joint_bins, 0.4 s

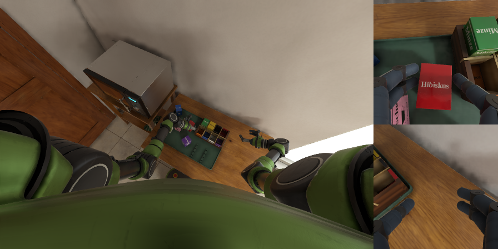R joints 51 9 61 46 -106 -5, 455 -402 104, 66 30 -69, 42 -91 0, 66, tips 0 -42 145, 12 41 146, -12 41 146. L joints -12 5 67 55 -71 33, 516 7 79, 47 -35 -81, -60 -80 0, 53, tips 0 36 145, 12 -34 146, -12 -34 146. Torso joints 795. Base. Head 5 66. Camera 93 4 1017, 40 4 -91, 9 -100 0

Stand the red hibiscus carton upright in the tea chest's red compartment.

128 128 128 128 128 128 135 128 128 128 128 128 128 128 128 128 128 128 128 128 128 128 87 128 125 128 128 131 128 128 131 128 128 128 128 128 128 128
